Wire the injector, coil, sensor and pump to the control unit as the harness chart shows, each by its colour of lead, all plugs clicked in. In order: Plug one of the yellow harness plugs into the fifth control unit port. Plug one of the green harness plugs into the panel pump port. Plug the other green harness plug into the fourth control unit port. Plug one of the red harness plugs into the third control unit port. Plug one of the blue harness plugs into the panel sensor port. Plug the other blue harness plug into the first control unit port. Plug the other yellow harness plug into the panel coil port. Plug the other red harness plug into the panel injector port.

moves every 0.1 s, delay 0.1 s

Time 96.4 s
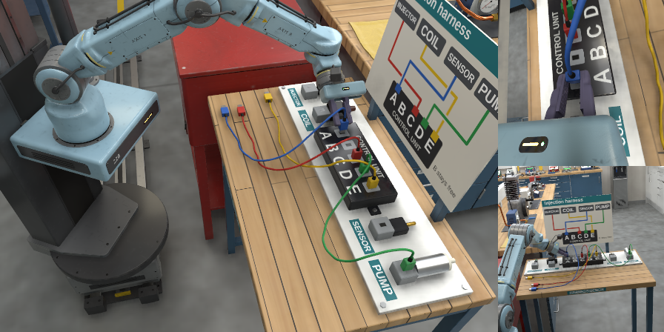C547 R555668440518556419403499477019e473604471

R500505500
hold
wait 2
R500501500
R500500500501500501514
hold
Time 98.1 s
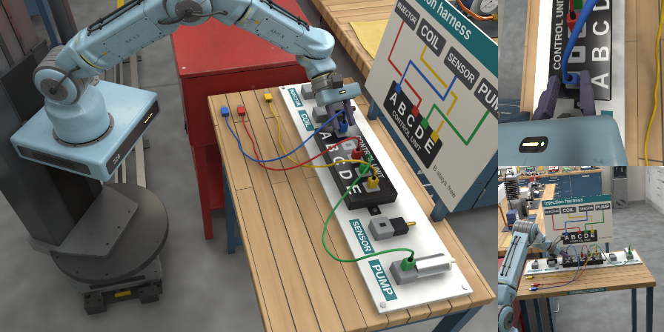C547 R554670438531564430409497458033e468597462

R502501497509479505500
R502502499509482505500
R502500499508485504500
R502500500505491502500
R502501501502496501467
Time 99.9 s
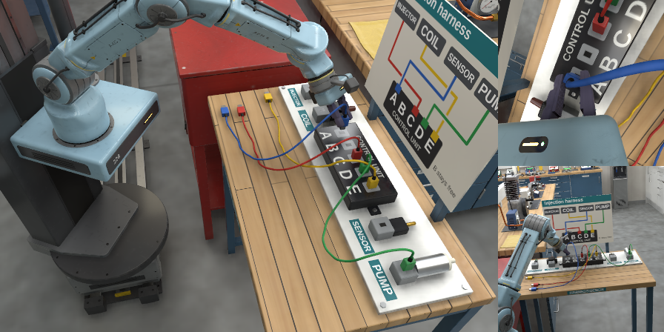C547 R556664438546579459433500426023e459589446

R498457489
R502467477
R508480462
R512489450
R513496442501500500500
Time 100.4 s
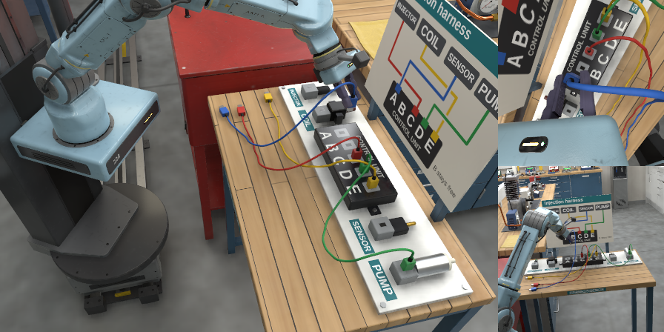C547 R556644428546579459433500426023e454585442

R512498441
R509500441
R506502443e506526473
R501504442500499500500
R498507443
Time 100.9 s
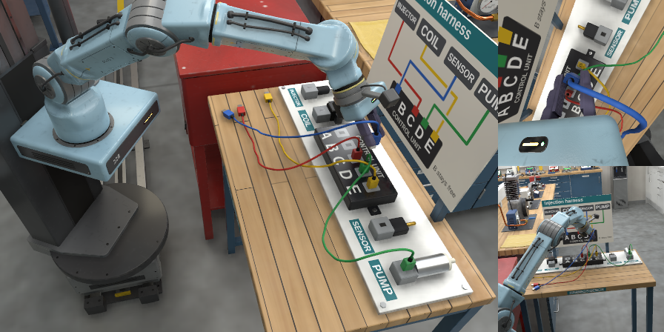C547 R562644396546579460433501426023e458598428

R500512453
R503520463
R507529477
R509533489
R510534495
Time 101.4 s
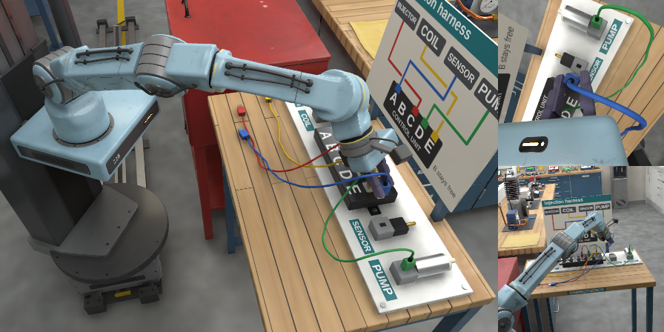C547 R563653372546580461434501425023e462614419

R509532496
R506523497
R504514499
R502505500
hold
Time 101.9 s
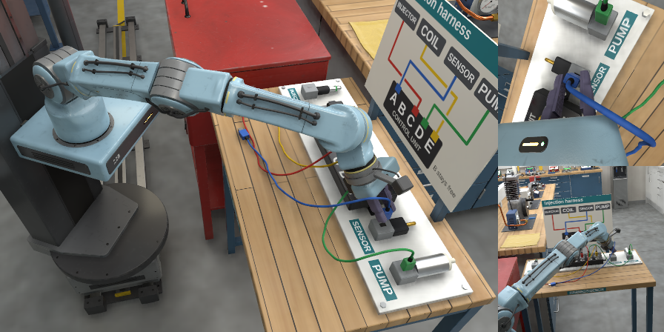C547 R567667370546579460434501425023e467624419

R500500500
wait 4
R500501500
R501502500500501500500
R501503500
R500505500
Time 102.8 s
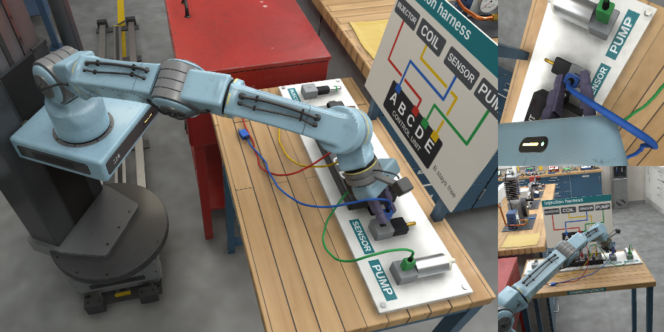C547 R567668370546579460433501425023e468625419

R500507499
R500509500
R500510500
R500512500
R500512500
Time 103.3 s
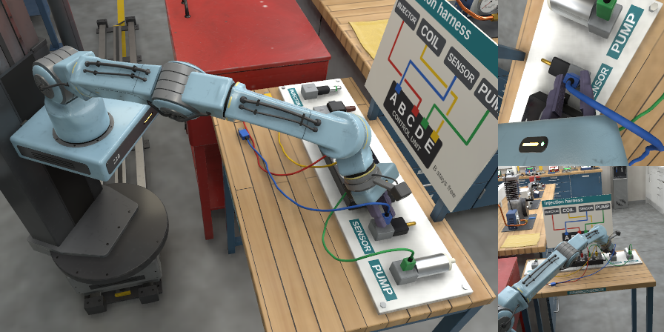C547 R568671370546579460433501426023e468626419

R500512500
hold
hold
R500504500
R500501500
R500499500
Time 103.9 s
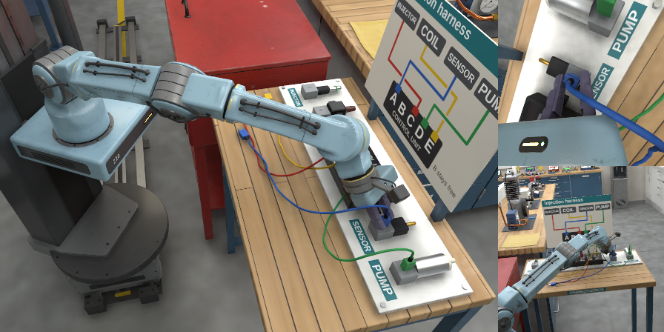C547 R568673370546579460433501426023e467627418

R500497500
hold
hold
R499499500
R499500500500500500515
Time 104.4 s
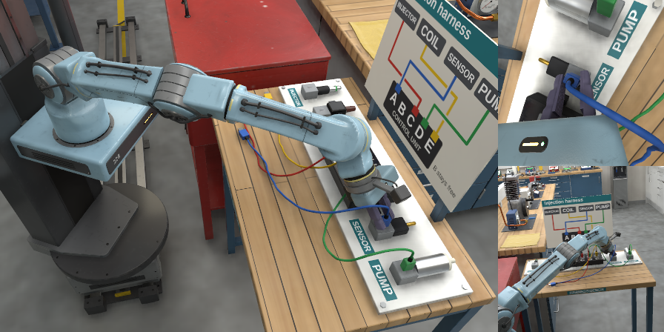C547 R568673370546580460433501426023e468627419

R500500500500500500510
R500501501
hold
hold
R499499501
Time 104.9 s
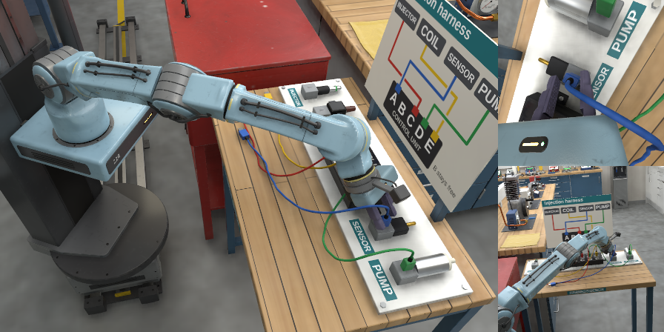C547 R568673370546579460433501426033e468627419

R496495502
R492486505
R487478508e485470495
R483468512e479462496
R479463518501501501496
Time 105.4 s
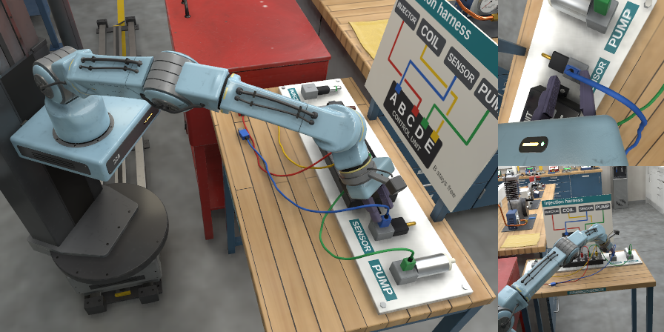C547 R564667373546579460433501426033e463618417

R474464525504501503500
R469470530508502506500
R463480535513504510500
R460489542518505514500
R457495545521506517500
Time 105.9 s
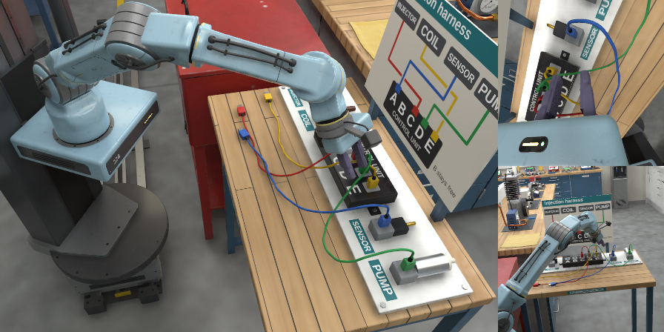C547 R549650387538587467431503428029e450595420

R456498547523506519500
R457502546524506519500e489492497
R457506546524507519500
R459512544524507519500
R460517544524506519500
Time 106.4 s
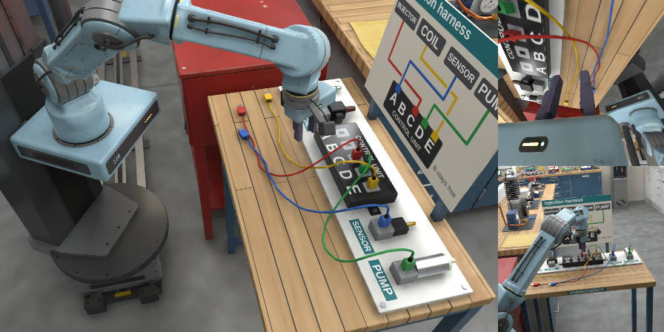C547 R525650412504600504421506439029e443587420

R462523541522506518500
R465526538520506516500
R471530532516505513500
R476534527512503509500
R480535522508502506500
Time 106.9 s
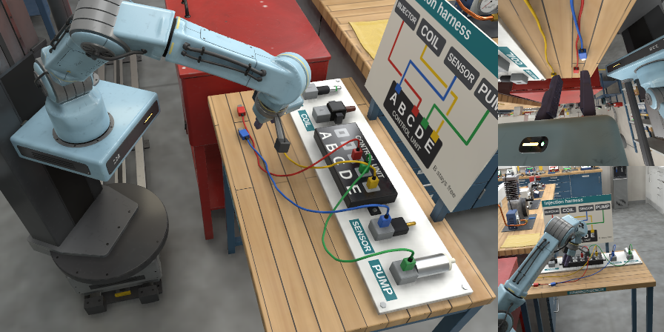C547 R505662433477589540414501449029e440589414

R485532516505501503500
R491524510503501501500
R494514506502501501500
R497506502
hold
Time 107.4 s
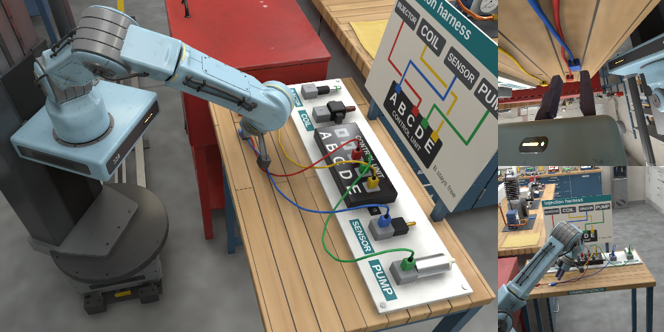C547 R497676441473583549413500451029e440594410

hold
R500500500
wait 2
R498501505500500500495
R495502510500501500500
R493504513
